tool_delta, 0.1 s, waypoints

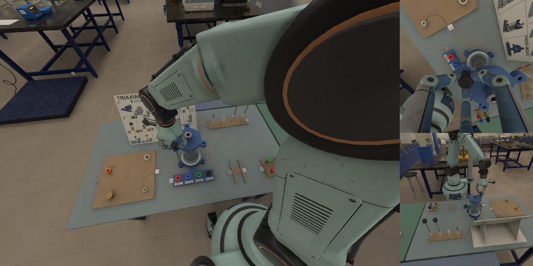R -108 486 280, 0 100 -1, 72 0 69, 23, tips 0 -20 146, 15 8 146, -19 10 146. Base. Camera 718, 0 82 57, 100 0 0

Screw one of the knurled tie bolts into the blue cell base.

R501501500500501584485t500515493i484493491m518490490 B500500500
